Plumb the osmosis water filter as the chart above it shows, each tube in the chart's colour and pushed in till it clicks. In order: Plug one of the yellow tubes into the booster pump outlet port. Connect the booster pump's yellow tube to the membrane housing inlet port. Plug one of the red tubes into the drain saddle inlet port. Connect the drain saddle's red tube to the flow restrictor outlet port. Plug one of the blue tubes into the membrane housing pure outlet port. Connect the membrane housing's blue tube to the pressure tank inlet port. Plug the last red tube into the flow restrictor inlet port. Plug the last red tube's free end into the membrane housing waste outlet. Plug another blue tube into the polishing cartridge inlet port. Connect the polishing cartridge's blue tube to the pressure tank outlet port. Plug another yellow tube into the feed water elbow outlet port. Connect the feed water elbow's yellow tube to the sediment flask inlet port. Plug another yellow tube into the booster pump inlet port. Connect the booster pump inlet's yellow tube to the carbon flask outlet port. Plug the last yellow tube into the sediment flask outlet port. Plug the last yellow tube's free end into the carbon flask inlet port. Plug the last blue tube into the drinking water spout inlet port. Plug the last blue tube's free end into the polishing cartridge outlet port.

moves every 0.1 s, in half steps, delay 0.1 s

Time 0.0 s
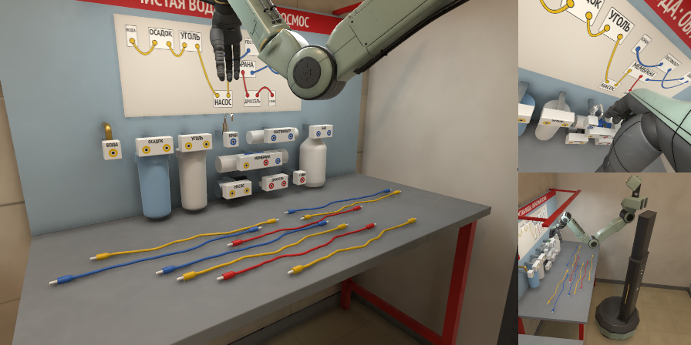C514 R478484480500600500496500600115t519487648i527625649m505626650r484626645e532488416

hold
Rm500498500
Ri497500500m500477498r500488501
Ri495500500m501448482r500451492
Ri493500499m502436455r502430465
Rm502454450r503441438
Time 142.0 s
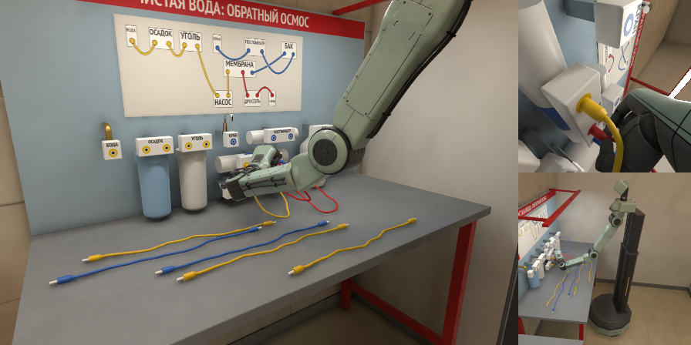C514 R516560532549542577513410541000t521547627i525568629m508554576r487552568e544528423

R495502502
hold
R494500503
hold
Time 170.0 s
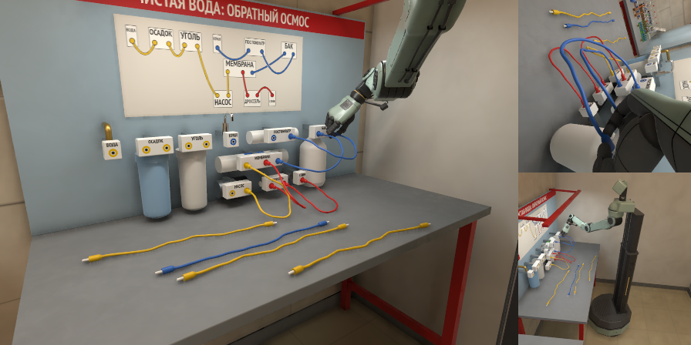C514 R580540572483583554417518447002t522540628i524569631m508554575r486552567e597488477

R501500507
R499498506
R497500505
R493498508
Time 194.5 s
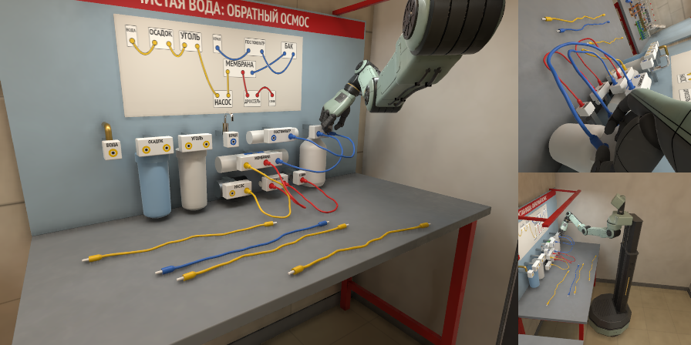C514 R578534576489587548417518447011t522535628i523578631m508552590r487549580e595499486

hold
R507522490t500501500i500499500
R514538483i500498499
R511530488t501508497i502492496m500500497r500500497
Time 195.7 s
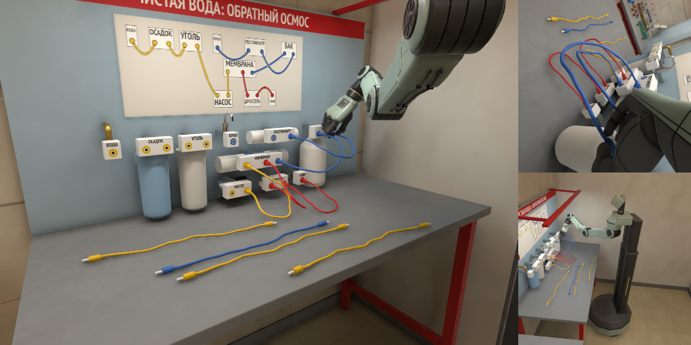C514 R580540573489587548417518447008t522537629i523576631m508552588r487549579e595504484

Rt500506500i501495500
Rt501505499i501493499
Rt501504499i501494499
Ri500494500
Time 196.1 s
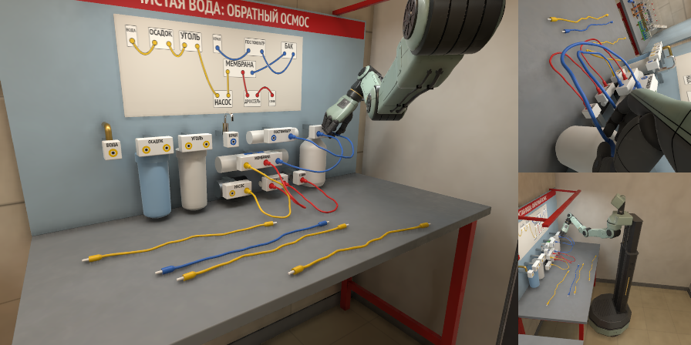C514 R580540573489587548417518447000t522542629i524569631m508552590r487549580e596504484

Rt500502500i501495500
Rt500505497i501493496m500500499r500500499
Rt501515492i503485491m500500496r500500496
Rt503523486i505478484
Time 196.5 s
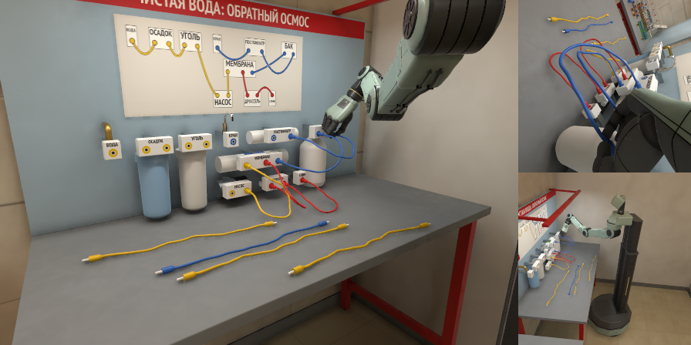C514 R580540573489587548417518447000t523543628i525566631m508552588r487549578e596504484

R500500500t503524486i505477484m500500496r500500496
Rm500500496r500500497
Rt502520488i504481487m500500496r500500497
R495498504t502516491i503484490m500500496r500500497
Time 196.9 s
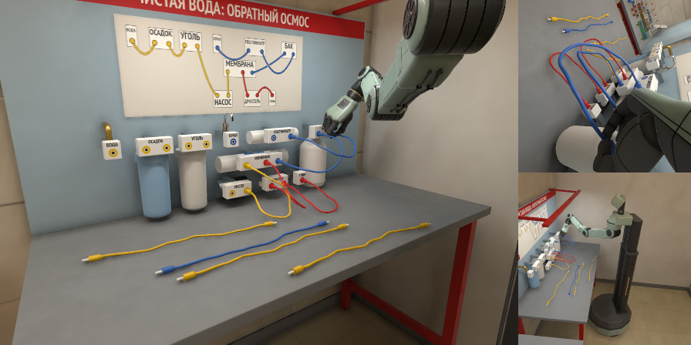C514 R580540573489587548417518447000t523544628i525564630m508552584r487549574e596504484

R492498511t501512494i502488493m500500496r500501497
R488498518t501514493i502486492m500500496r500501497
R486498522t501517491i502484490m500500496r500501497
R482500524t502519489i501482488m500501497r500501497
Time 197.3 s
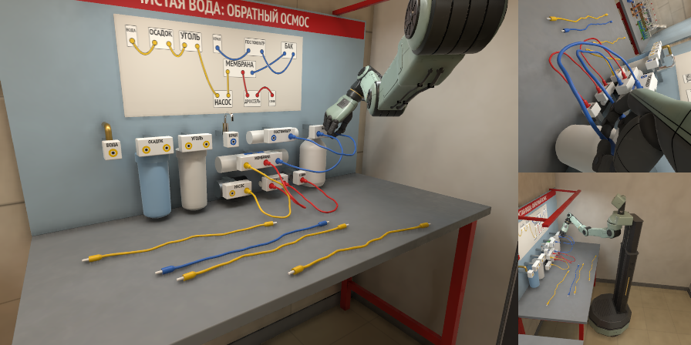C514 R580540574489587547417518447000t524544627i527564630m508552578r487550570e596501485

R477500526t502522488i502479486
R475498530t503524487i504477485m500502499r500502499
R474498531t503525486i505477484
R477498526
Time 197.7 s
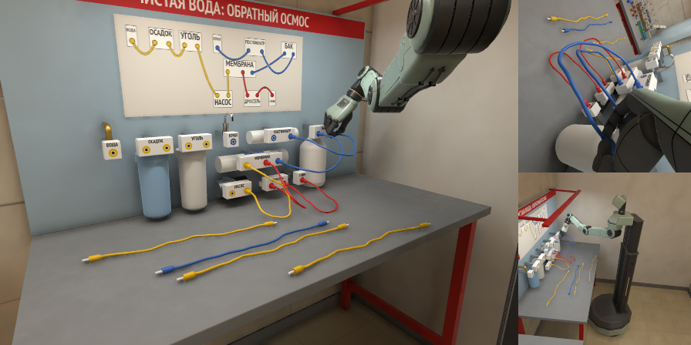C514 R580540575488587547417518447000t523544627i526564629m508554576r486552568e595499486

R483500514
R488500505
R488500505
hold
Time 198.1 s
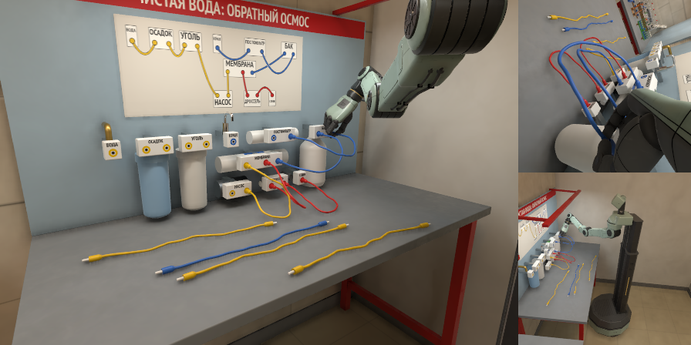C514 R580540574488587548417518447000t523544627i525564629m508554576r487552568e595503485

R489498508
hold
R492500507t503523487i505478486
R496502503t501514493i502488492m500499505r500499502
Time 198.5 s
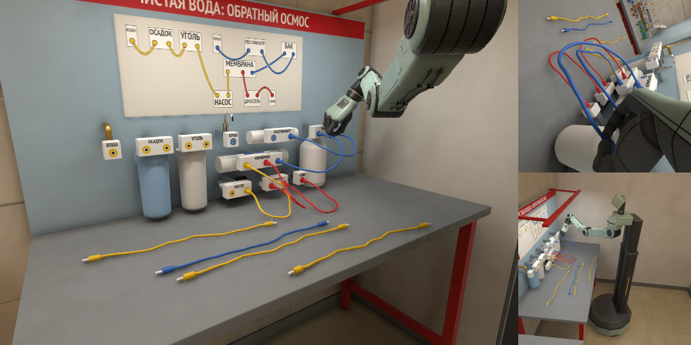C514 R580540574489587548417518447000t523544627i525564629m508554576r487552568e595502485

R498502499t500500499i500503499m500499507r500497508
Rt499494501i498511501m500498510r500499508
Rt499493502i497511501m500500507r500498509
R499500497t499493502i497509501m500500506r500499507
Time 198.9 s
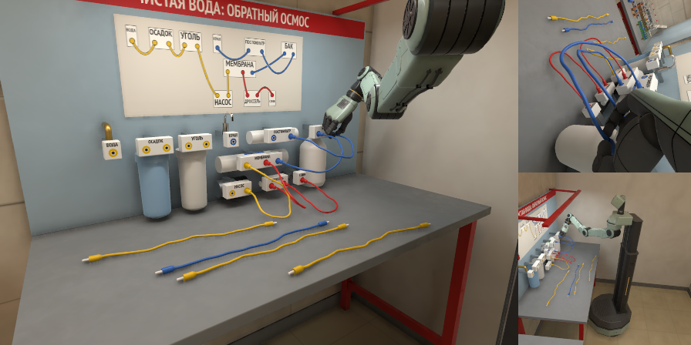C514 R580540574489587548417518447001t523541627i525571630m508552585r487550575e596503484

R499500497t500497501i499503500m500500504r500499506
R499500497r500500504
R499498497t500501500r500500501
Rr500500499
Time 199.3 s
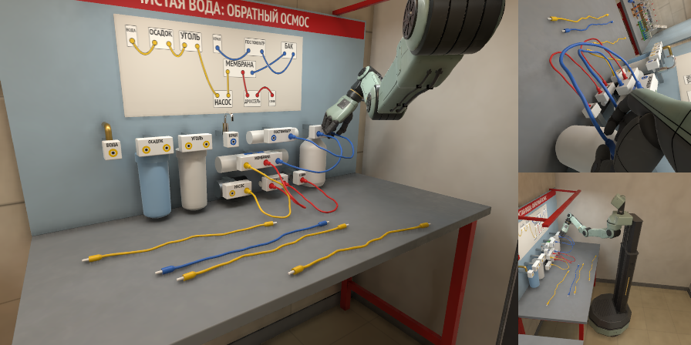C514 R580540574489587548417518447008t523537629i524576630m508552590r487548582e596504484

Ri500499501r500500498
Rr500500498
hold
hold
R499500502
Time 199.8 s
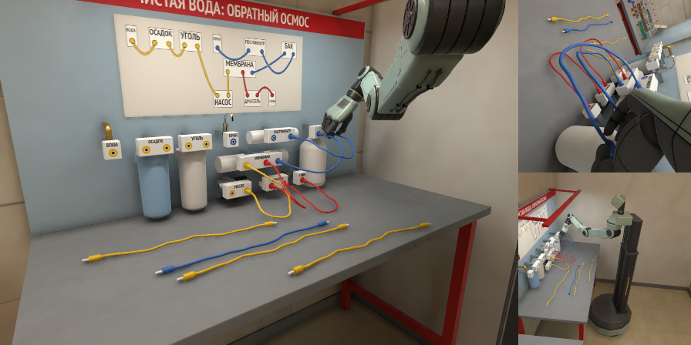C514 R580540573489587548417518447007t522538629i524575631m508552590r487548580e596504484

Rt500501500i500497500
R497500501t500504500i501494500
hold
Rt500504500i501494500
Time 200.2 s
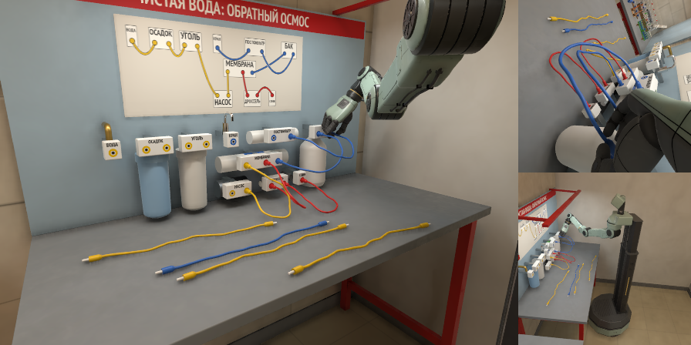C514 R580540574489587548417518447003t523540629i524571631m508552590r487548580e595504484

Ri501494500
Rt500498499i501494499
Rt500504498i501494497m500500499r500500499
Rt501513494i502488493m500500496r500500497
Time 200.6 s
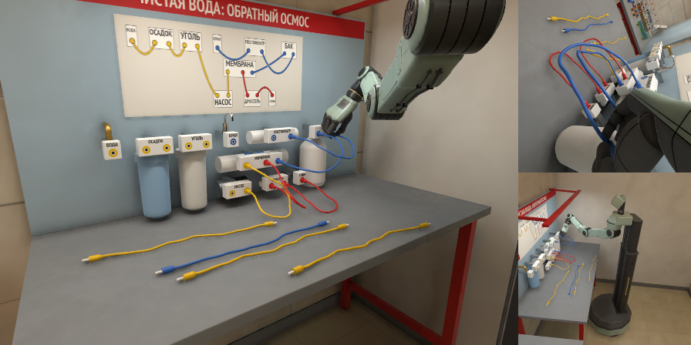C514 R580540574489587548417518447000t523540629i525565631m508552590r487548580e595504484

Rt502520490i503483488r500500496
Rt503521489i504481487m500500496
R500498500t503521489m500500496r500500496
R499496502i504481487m500500496
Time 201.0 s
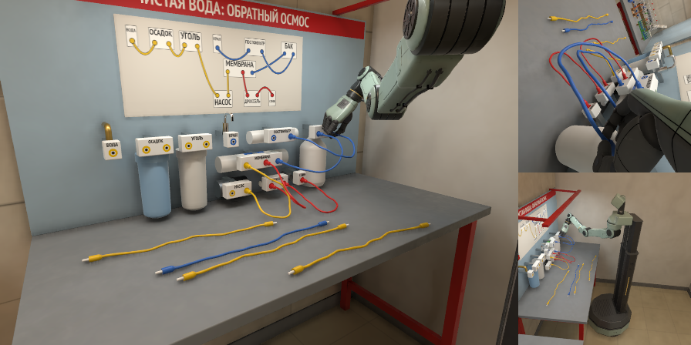C514 R580540574489587548417518447000t523543628i525564630m508553585r487548576e595504484

R498494504t502521488m500500496r500500497
R493496508t503522487i505479486m500500496r500501497
R490498515t503525485i505477483m500500496r500501497
R487498520t504526485m500500497r500501497
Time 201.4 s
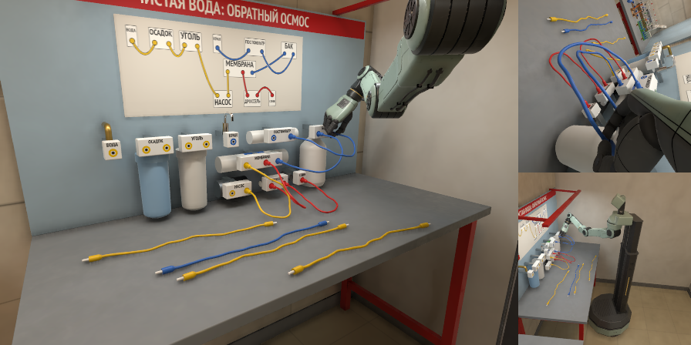C514 R580540574489587547417518447000t523544628i525564630m508553580r487549571e595503485

R482498524m500501497r500501497
R478496529t503525485
R474496531
R473494533t503525486r500502499
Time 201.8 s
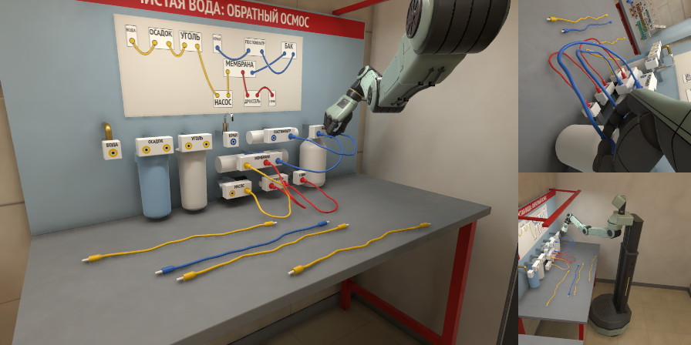C514 R580540575489588547417518447000t523544627i526564629m508554576r487550568e595499486

R477494531
R483496518
R487498507
R488498505
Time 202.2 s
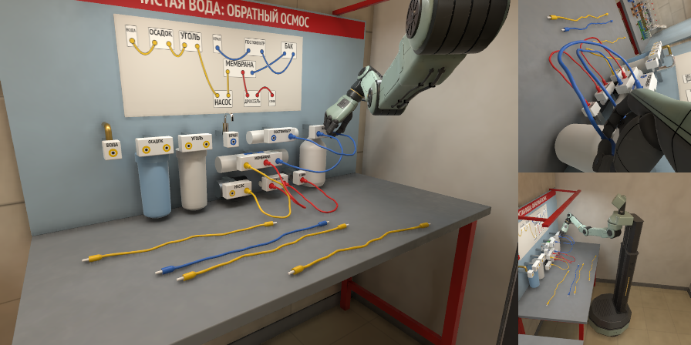C514 R580539574488587548417518447000t523544627i526564629m508554576r487552567e595502485

R489498508
R491498509
hold
R489500508t503524486i504477484
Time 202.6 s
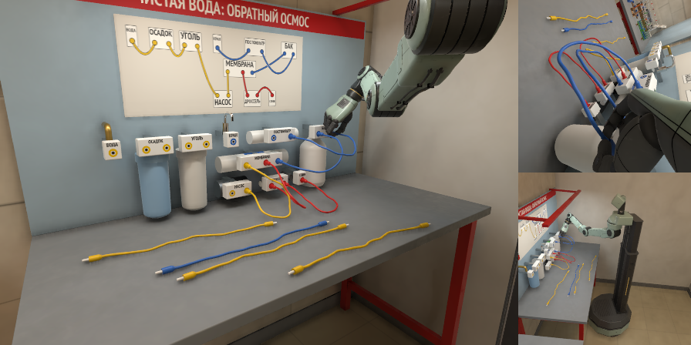C514 R580539574489587548417518447000t523544627i526564629m508554576r487552567e595502485

R494500503t502517491i503485490m500500503r500498503
R498502499t500503498i500500498m500500507r500499506
R498502499t499494501i498510501m500499512r500497510
Rt499493501i498511501r500499507
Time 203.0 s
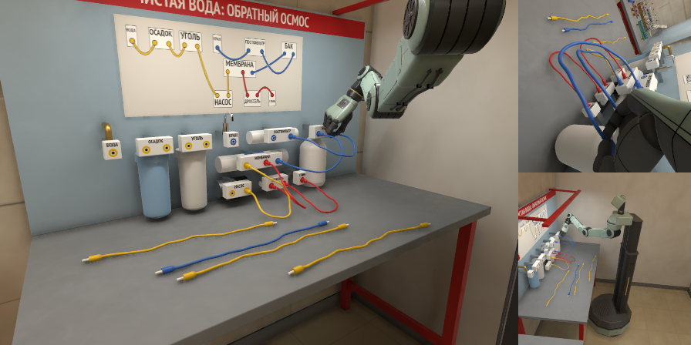C514 R580540574489587548417518447000t523543627i525568629m508553583r487550573e596503484

Rt499493502i498510501r500501505
Rt500497501i499504500m499500502r500500504
R498502499i500500501r500499504
R496504498t500501500i500498500m500500501r500499504
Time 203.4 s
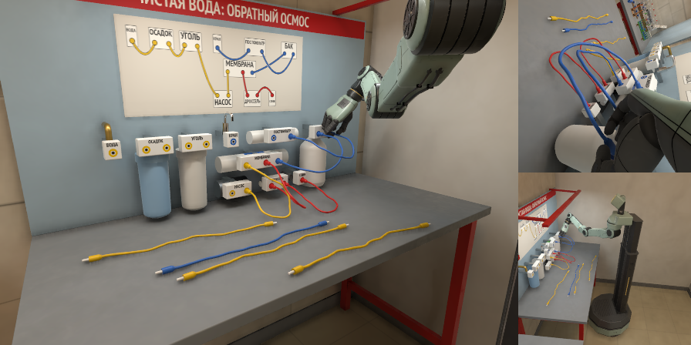C514 R580539574488587548417518447009t522537629i523577630m508552589r487549579e596503485

Rr500499503
R498500499r500500501
hold
hold
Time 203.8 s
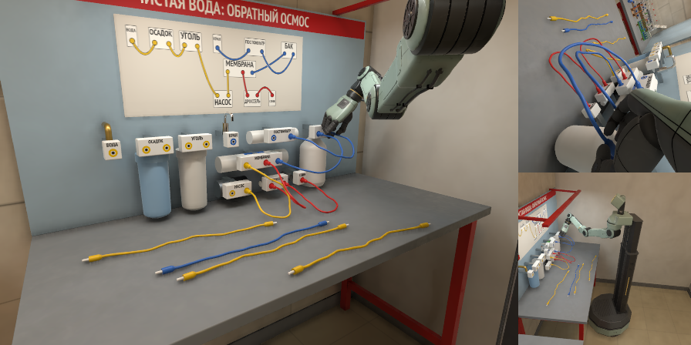C514 R580540574489587548417518447007t522538629i524575631m508552589r487548582e596504484

Ri500499500r500500499
Rt500503500i500495500r500500498
Rt500504500
Ri500495500
Rt500503500i500495500
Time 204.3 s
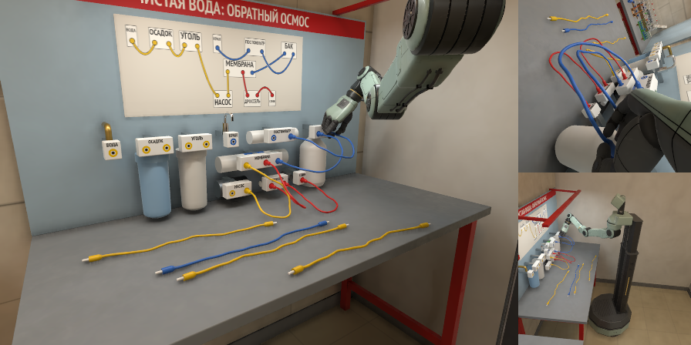C514 R580540574489587548417518447002t522540629i524571631m508552589r487548580e595504484

Rt500498500i501495500
Ri501495500
Rt501503498i501497498
Rt502515493i502488492m500500497r500501497
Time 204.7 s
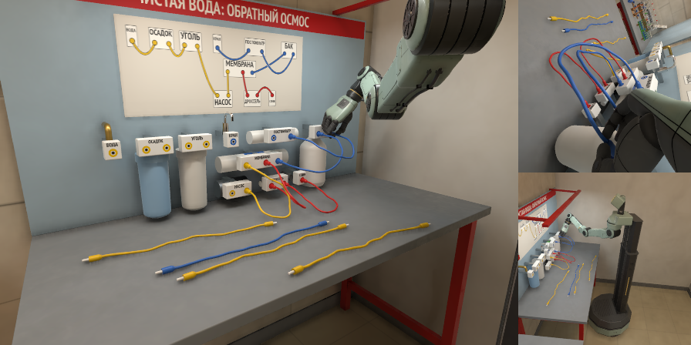C514 R580540574489587548417518447001t522539629i525566631m508552589r487548580e595504484

Rt503525486i504479485m500499496r500500496
Rt504527485i506477484
R499496502i505478484m500500496r500500497
R497492501i505478484m500500496r500500497
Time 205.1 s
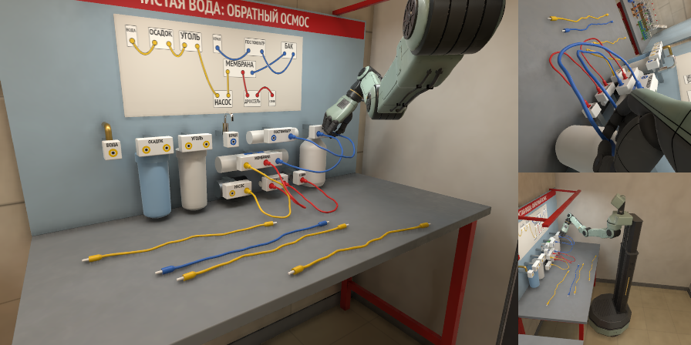C514 R580540574489587548417518447000t523544627i525564629m508552586r487548576e595504484

R494492506i505477484m500500496r500500497
R491496513m500500496r500501497
R485496519m500500496r500501497
R481494522
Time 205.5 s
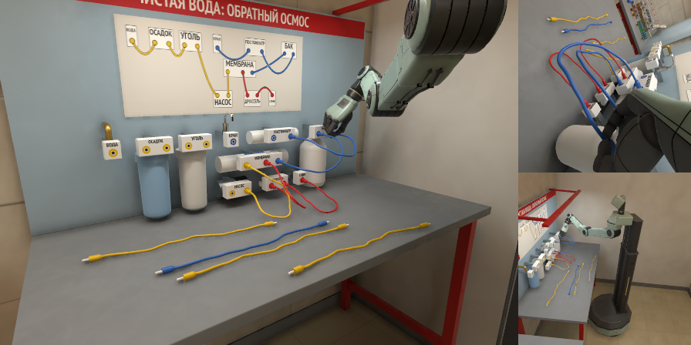C514 R580540574489588547417518447000t523544627i526565630m508552580r486549572e596502485

R478494529m500501497r500501497
R475494534
R472492535
Rm500501499r500501498
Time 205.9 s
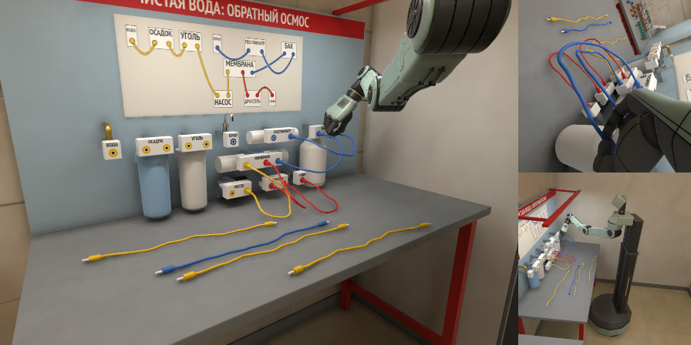C514 R580539575489588547417518447000t523544627i526565629m508553577r486550569e595498486

R479494523
R487496507
R488496505
R488496505
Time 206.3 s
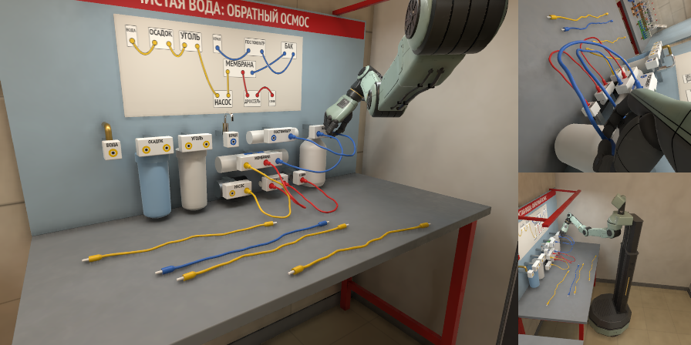C514 R580539575489587548417518447000t523544627i526565629m508554576r486551567e595502485

R490496506
hold
Rr500501500
R494500503t502519490i503483489m500500502r500500502
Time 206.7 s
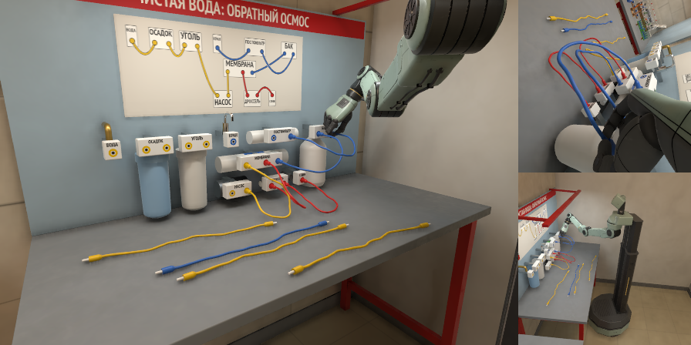C514 R580539574489587548417518447000t523544627i526565630m508554576r486551567e595502485

R498500499t500506497i500497497m500499508r500497507
R498502499t499495501i498509501m500499509r500498508
Rt500493501i498511501m500500507r500499507
R498500499t500493502i499510501m500502504r500499506
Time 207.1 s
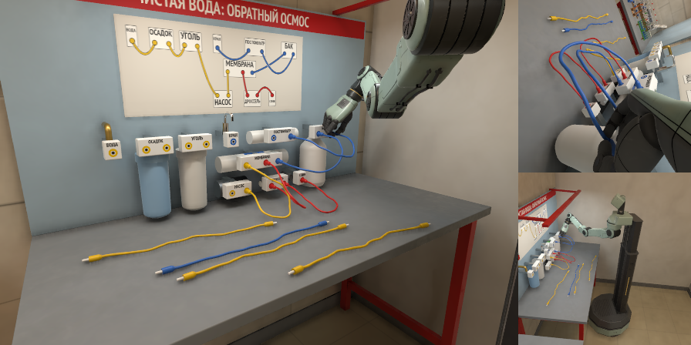C514 R580540574489587548417518447000t522542628i524570630m508553584r486549574e596503485

Rt500496501i499505500m500500503r500499505
R498502499t500499500i500501500r500500505
R496502498i500498500m500499503
hold
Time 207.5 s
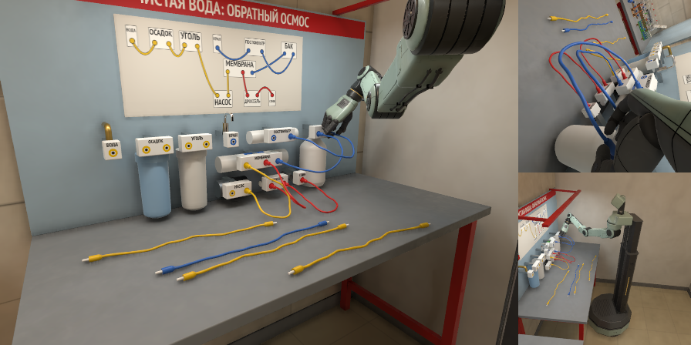C514 R580540574489587548417518447008t522537629i523576631m508553588r486548581e596503484

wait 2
R500500500t500502500i500497500r500500499
Rt500504500i501495500
Ri501495500r500500498
Ri501495500
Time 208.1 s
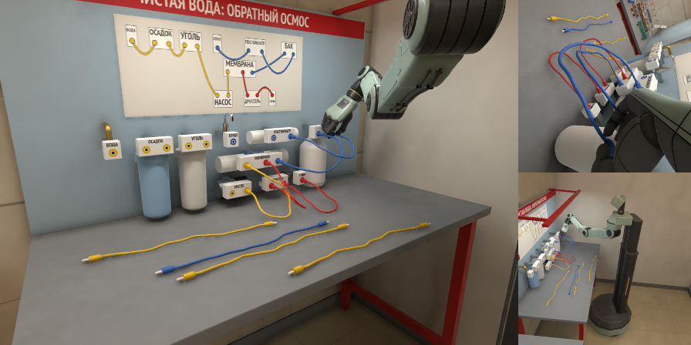C514 R580540574489587548417518447005t522539629i524573631m508553590r486549581e595504484

Rt500503500i500495500
Ri500495500
Rt500499500i500499500
Rt501509496i502491495m500500498r500500499
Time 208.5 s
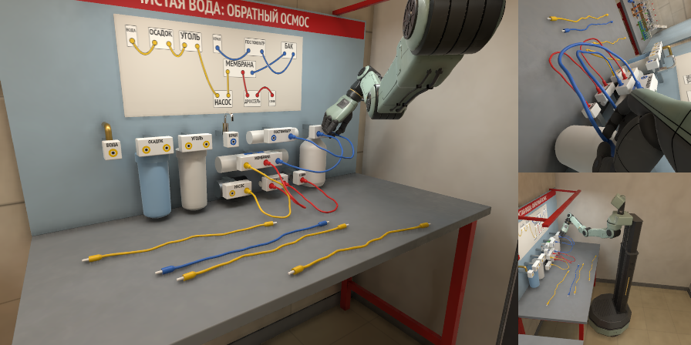C514 R580540574489587548417518447000t522541629i524567631m508553590r486549580e595504484

Rt503519489i504482488m500499496r500500496
Rt504527483i506476482
Rt504526484m500500496r500500496
R499494502i505477484m500500496r500500497
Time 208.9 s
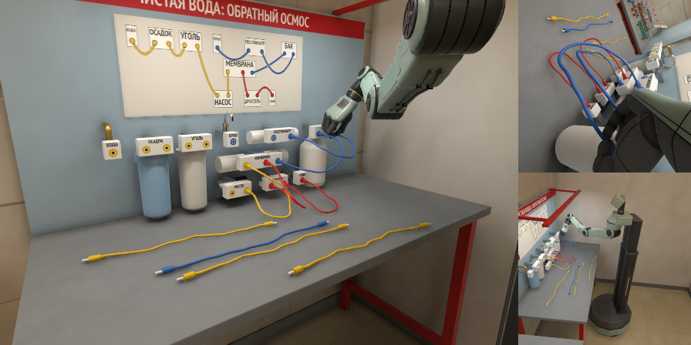C514 R580540574489587548417518447000t523543628i525565630m508552586r486549576e595504484

R495492504m500500496r500500497
R493494510m500500496r500501497
R489494517m500500496r500501497
R484494521
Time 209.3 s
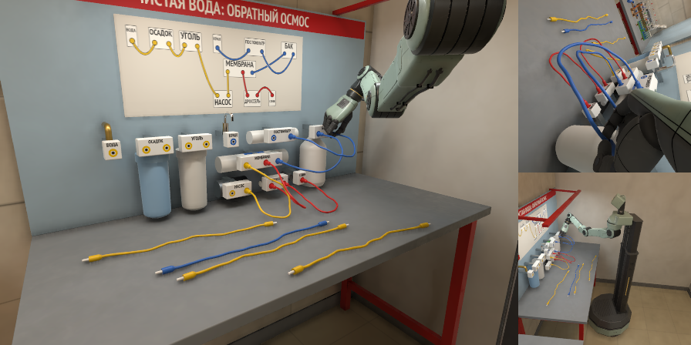C514 R580540574489587547417518447000t523544627i525564630m508552581r486549572e595502485

R481494526m500500497r500501497
R475492534
R473492538m500501498r500501497
R472492539
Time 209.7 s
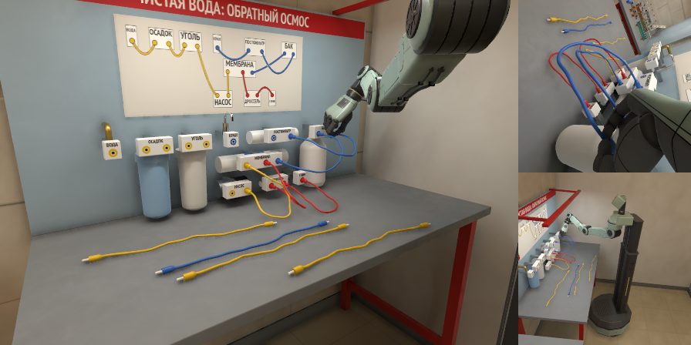C514 R580539575489588547417518447000t523544627i526565629m508552578r486550569e595498486

R476492532
R485494515
R490496506
R491496504
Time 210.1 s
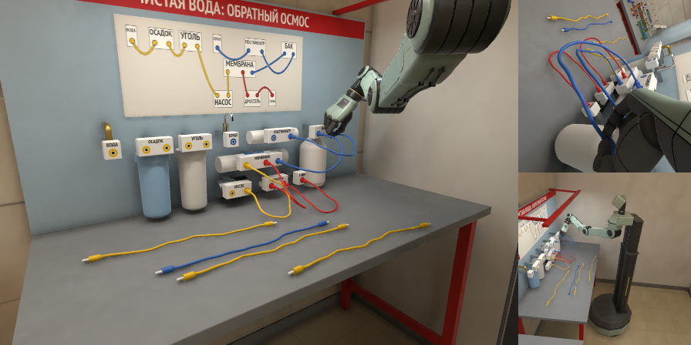C514 R580539575489587548417518447000t523544627i526565629m508553577r486551567e595501485

hold
R489496508
hold
hold
